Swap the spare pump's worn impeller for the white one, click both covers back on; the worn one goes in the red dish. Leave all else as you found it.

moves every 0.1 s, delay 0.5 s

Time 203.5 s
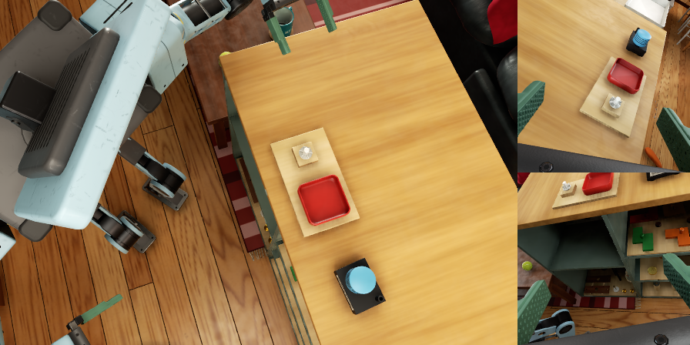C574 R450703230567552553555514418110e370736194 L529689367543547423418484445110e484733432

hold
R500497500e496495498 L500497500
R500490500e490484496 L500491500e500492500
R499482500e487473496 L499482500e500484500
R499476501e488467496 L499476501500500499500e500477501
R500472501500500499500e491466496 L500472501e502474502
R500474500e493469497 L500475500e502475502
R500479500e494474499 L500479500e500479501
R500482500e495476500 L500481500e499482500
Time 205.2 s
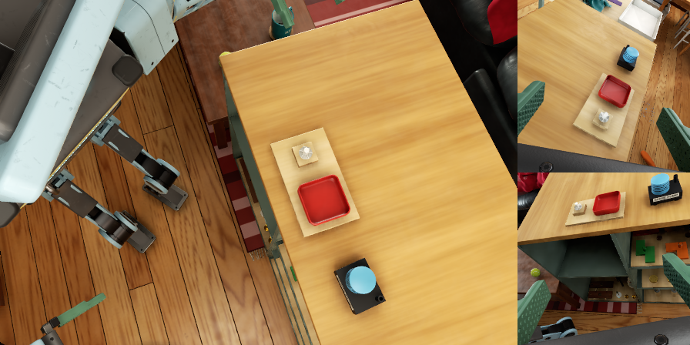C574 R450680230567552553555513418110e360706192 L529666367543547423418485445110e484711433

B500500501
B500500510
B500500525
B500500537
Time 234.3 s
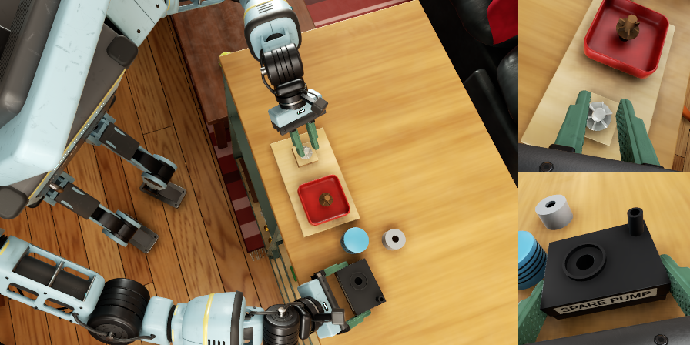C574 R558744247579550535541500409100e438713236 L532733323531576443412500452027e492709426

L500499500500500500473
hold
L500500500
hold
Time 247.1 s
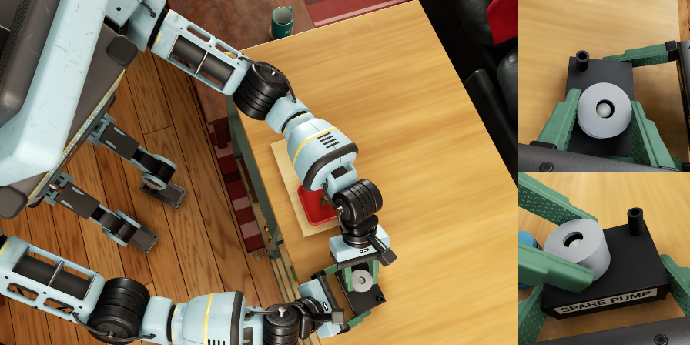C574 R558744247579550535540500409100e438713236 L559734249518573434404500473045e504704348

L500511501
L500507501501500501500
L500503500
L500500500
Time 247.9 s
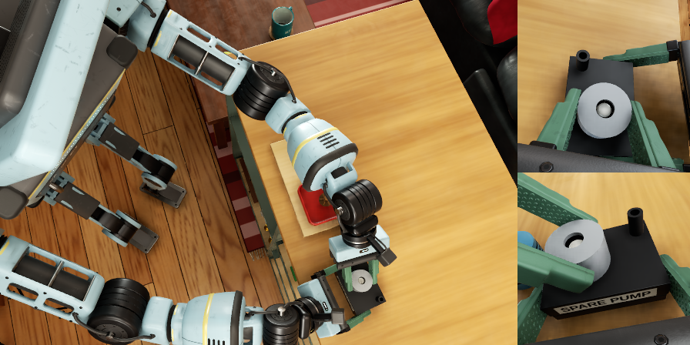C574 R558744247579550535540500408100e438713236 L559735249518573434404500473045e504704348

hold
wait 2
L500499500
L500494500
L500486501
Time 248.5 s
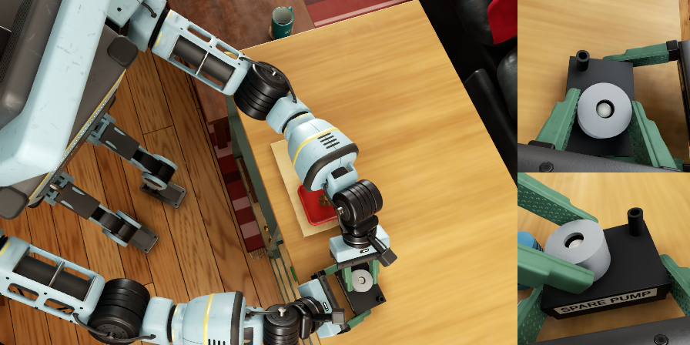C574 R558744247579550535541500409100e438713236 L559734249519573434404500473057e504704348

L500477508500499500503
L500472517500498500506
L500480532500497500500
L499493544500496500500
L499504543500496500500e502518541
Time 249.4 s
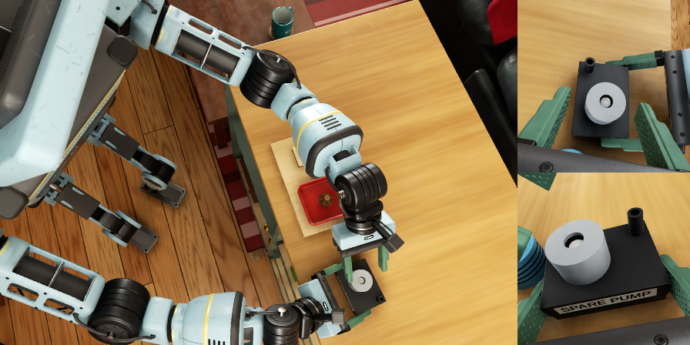C574 R558744247579550535541500409100e438713236 L559723259521573435405500469064e509704362

L500502500500500500500
hold
hold
L500500500
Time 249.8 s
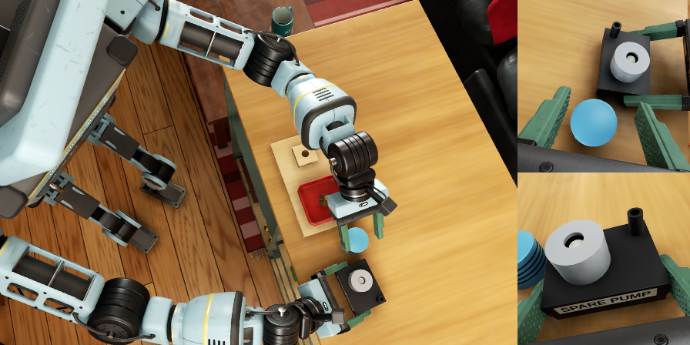C574 R558744247579550535541500409100e438713236 L558726271523573436406500466064e508709370

hold
hold
L501506501
L501513501
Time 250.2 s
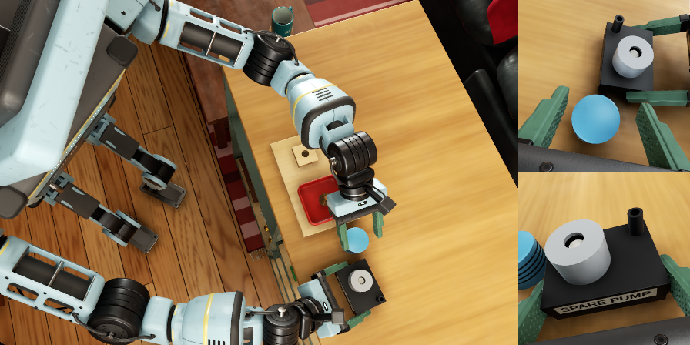C574 R558744247579550535541500409100e438713236 L558727271523573436406500466067e508709371

L501521501
L500524500
L500524500
L500520500
L500515500
L500510500
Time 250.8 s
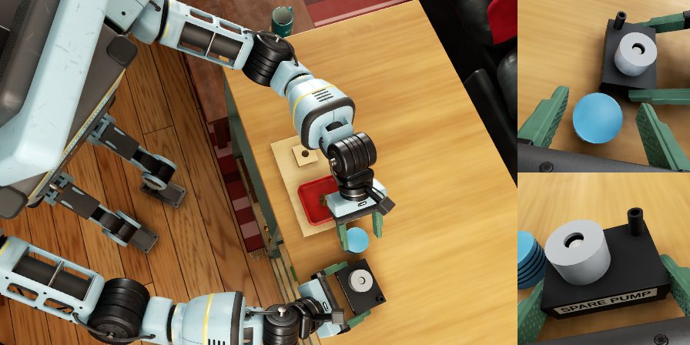C574 R558744247579550535541500409100e438713236 L559731272523573436406500466067e507711371

hold
L500502500
hold
hold
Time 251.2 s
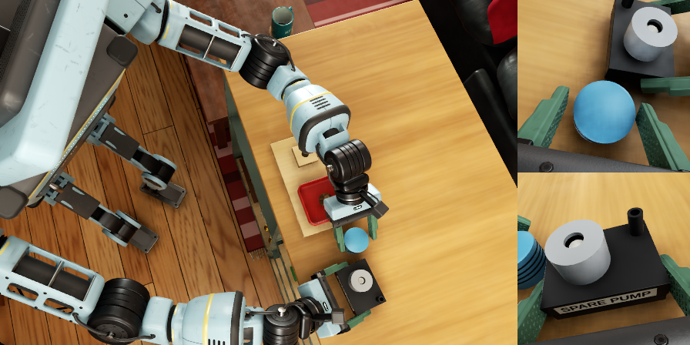C574 R558744247579550535541500409100e438713236 L559740272523573436406500466067e505714371

L500500500500500500475
hold
hold
hold
hold
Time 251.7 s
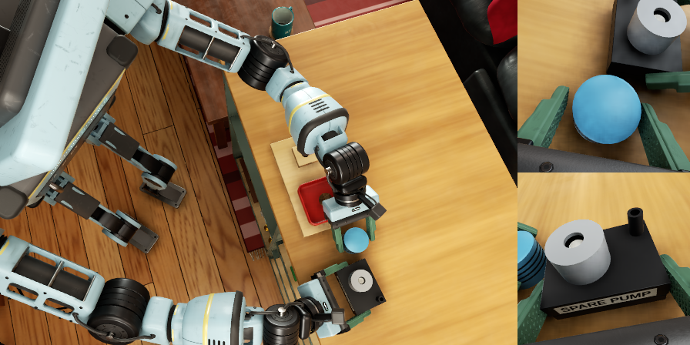C574 R558744247579550535541500409100e438713236 L559742272523573436406500466067e505715371

hold
L500494500
L500486500
L500475501
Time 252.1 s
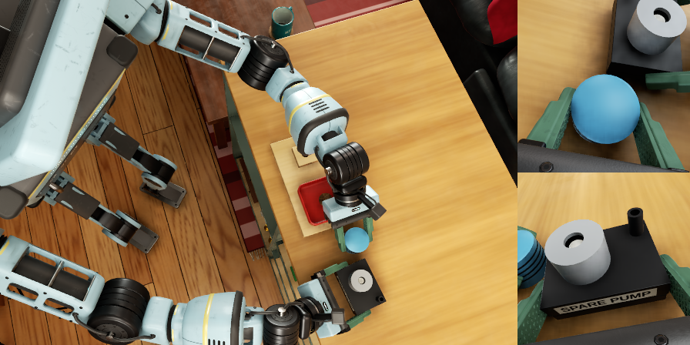C574 R558744247579550535541500409100e438713236 L559742272523573436406500466054e505715371

L500466499
L500461493500501500500
L499464485500503500500
L499476471500506500500
L499489460500509500500
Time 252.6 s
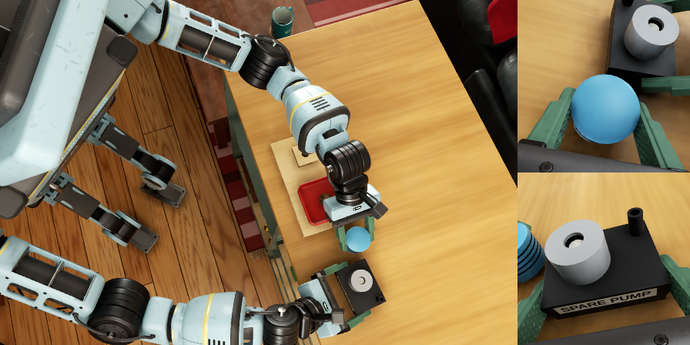C574 R558744247579550535541500409100e438713236 L559737272523573436406500466054e506713371

L499497460500508500500
L500499468500506500500
L500500479500504500500
L500501488500503500500
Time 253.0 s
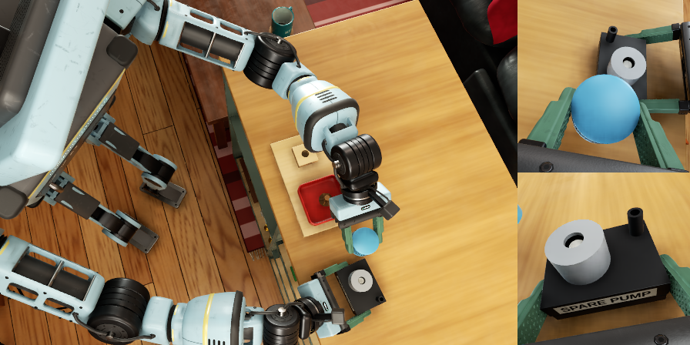C574 R558744247579550535540500409100e438713236 L559722265520573435404500471054e509704364

L500501495
L500499498
hold
hold
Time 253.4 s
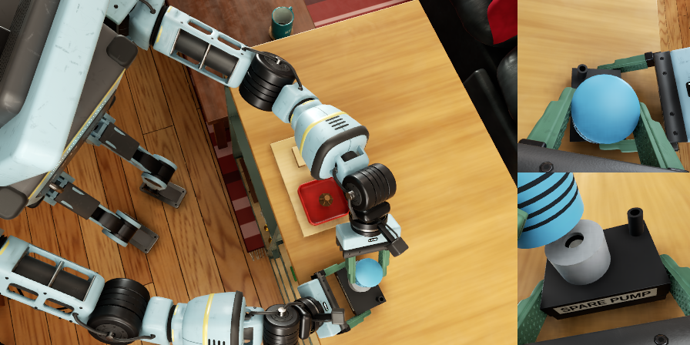C574 R558744247579550535541500409100e438713236 L559721251513573433402500480054e507697349

L500504500
L500508500
L500510500
L500510500
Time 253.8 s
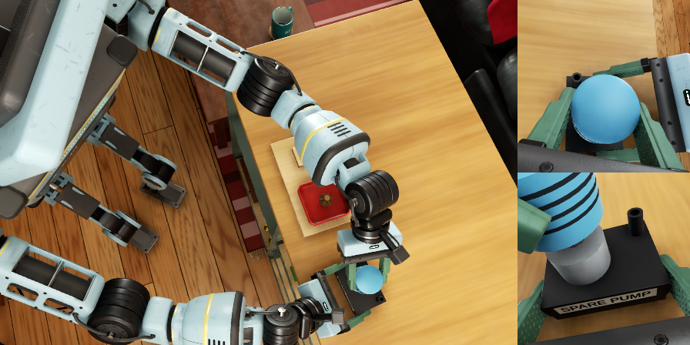C574 R558744247579550535541500409100e438713236 L559721250512573433402500482054e506696347

L500509500
L500507500
L500505500
L500504500
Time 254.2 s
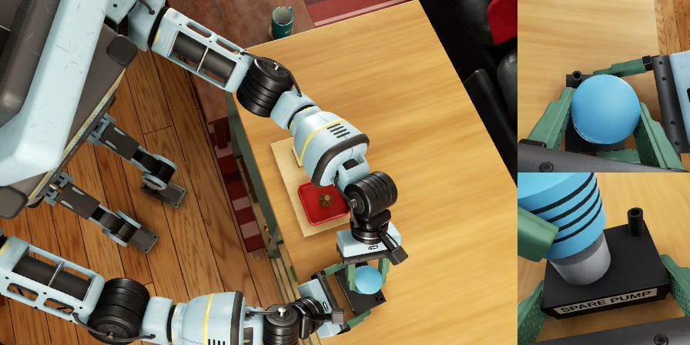C574 R558744247579550535541500409100e438713236 L559724249512573433402500481054e506698347

L500502500
hold
hold
L500504500
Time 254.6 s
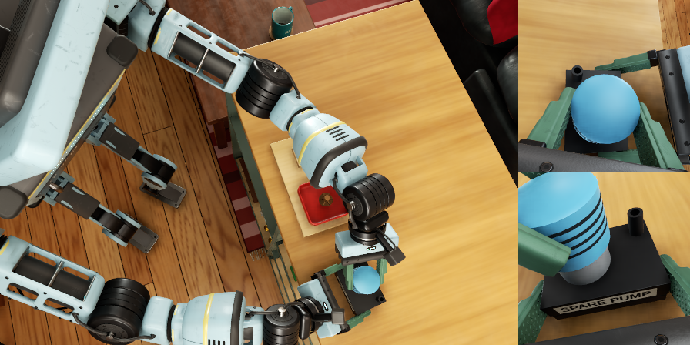C574 R558744247579550535541500409100e438713236 L559727250512573433402500481054e505699347

L500509500
L500512500
L500511500
L500510500
L500509500
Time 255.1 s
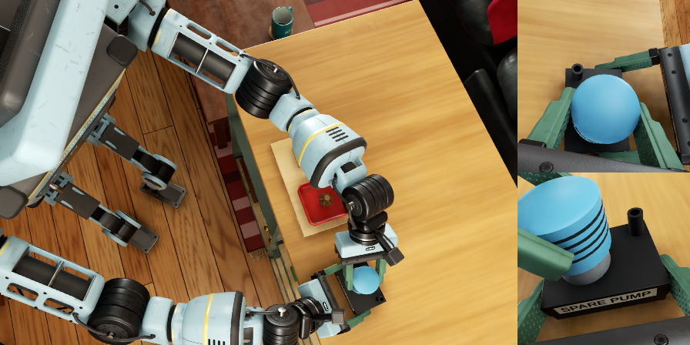C574 R558744247579550535541500409100e438713236 L559728250512573433402500482054e505700347

L500508501501500500500
L500511501
L500514501
L500516502503500501500
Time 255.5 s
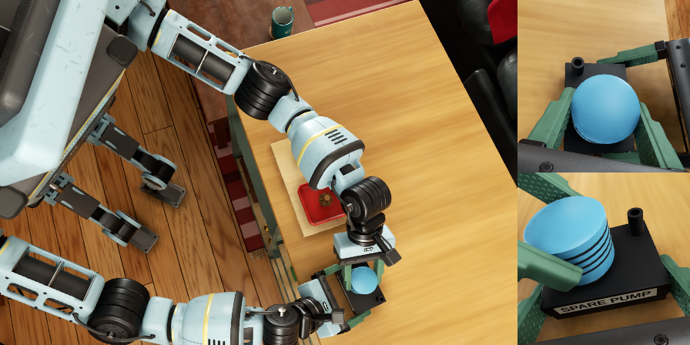C574 R558744247579550535541500409100e438713236 L559733250512573433402500482054e505702347

L500516502
L500516502
hold
hold
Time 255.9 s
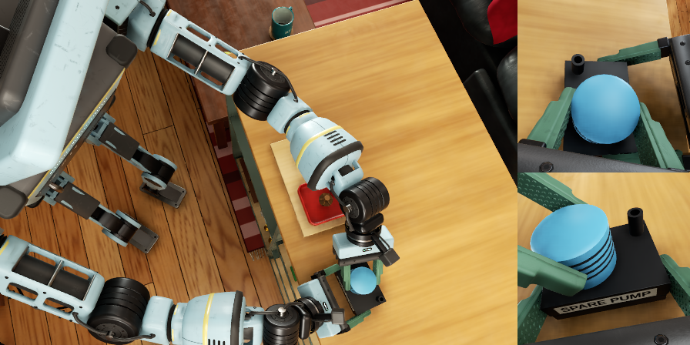C574 R558744247579550535541500409100e438712236 L559733249513573433402500482054e504702347

L500511501502500501500
L500506501
L500502501501500501500
L500498500
L500498500500500500500
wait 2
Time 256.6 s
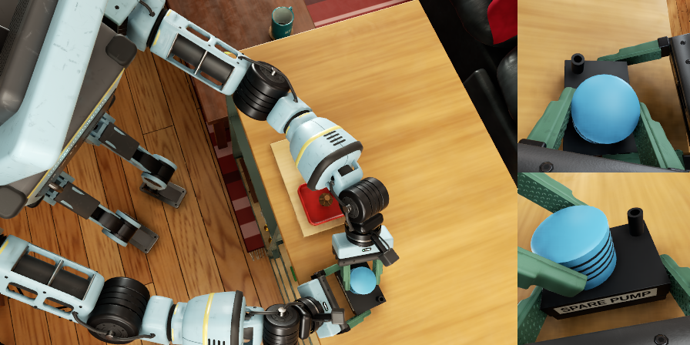C574 R558744247579550535540500409100e438713236 L559734249513573433402500482054e504702347

R500500500500500500510 L500498500500500500512
hold
hold
L500501501
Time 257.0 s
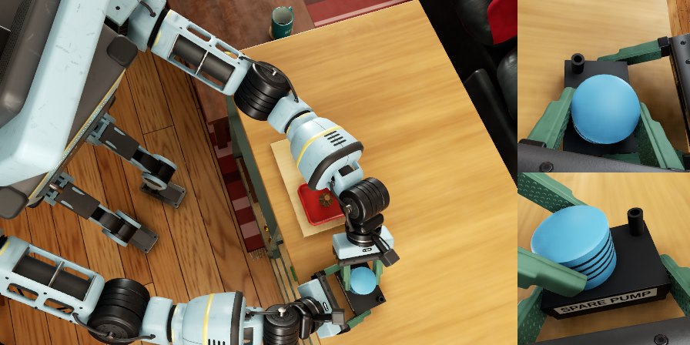C574 R558744247579550535541500409100e438713236 L559734249513573433402500482054e505702347

R499500500 L500500501
R496497498 L500495500
R491494495 L500488500
R484489492 L500478500
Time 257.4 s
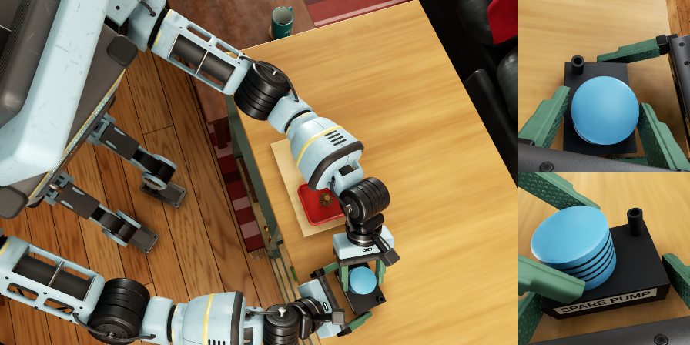C574 R558744247579550535541500409110e438713236 L559733249513573433402500482066e505702347

R478484491 L500471501
R475480489 L502467506
R474477489 L505467514
R475473489 L508468522e507492514
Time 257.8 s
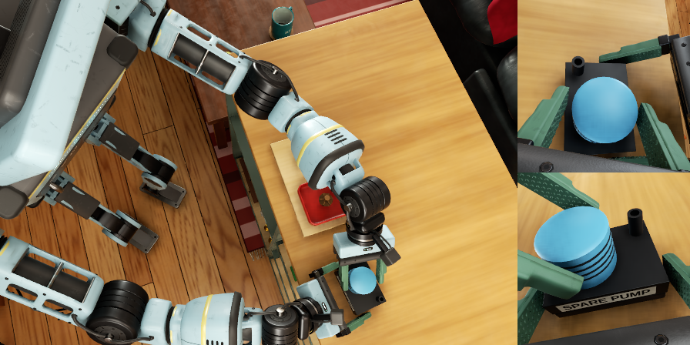C574 R556742246579550535540500409110e436714233 L559730250513573433402500482066e505701347

R475470489 L510471528
R479473491 L509477526
R483478493 L508481521
R489485496 L505488514
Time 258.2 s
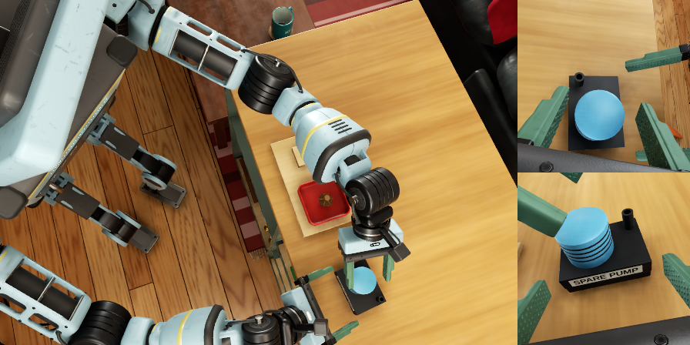C574 R546734242580550535540500408110e426718223 L560717252513573433402500481066e508695349

R494491497 L503493508
L502497504
R499499499
hold
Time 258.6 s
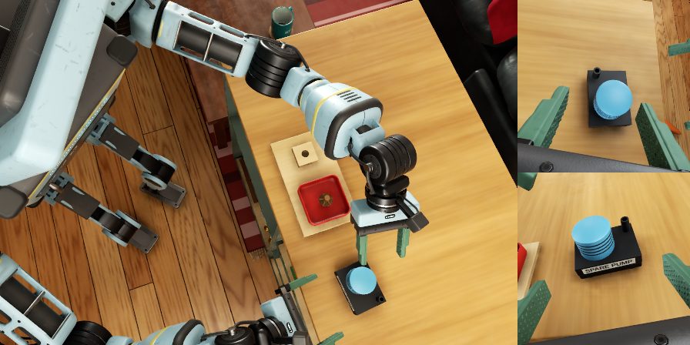C574 R537723238579550535540500408110e419717215 L563706263513573433402500481066e511692356

hold
hold
hold
hold
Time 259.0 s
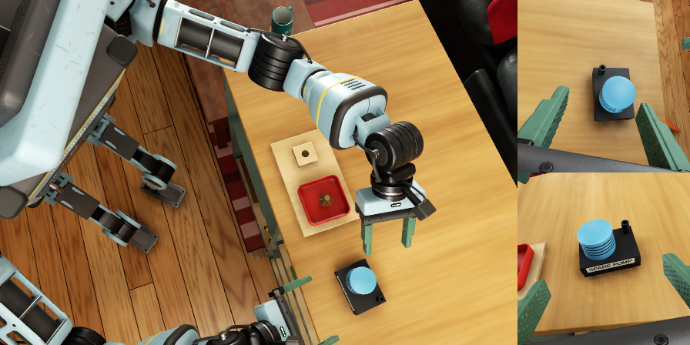C574 R535720237579550535540500409110e418716213 L564704265513573433402500481066e511691358

hold
hold
hold
hold
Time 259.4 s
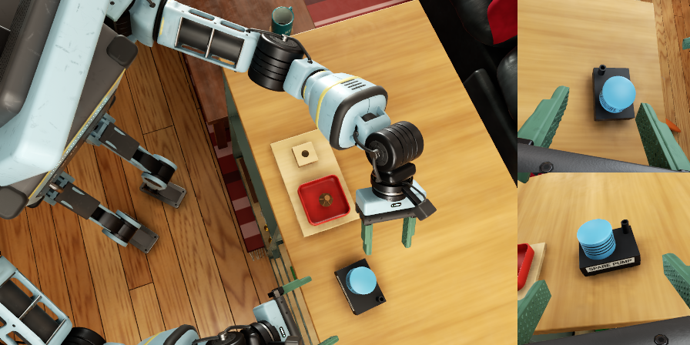C574 R535720237579550535540500409110e418716213 L564704265513573433402500481066e511691358

hold
hold
hold
hold
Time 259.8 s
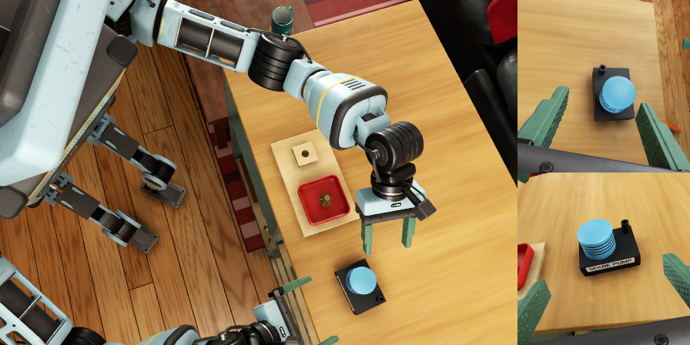C574 R535720237579550535540500409110e418716213 L564704265513573433402500481066e511691358

done
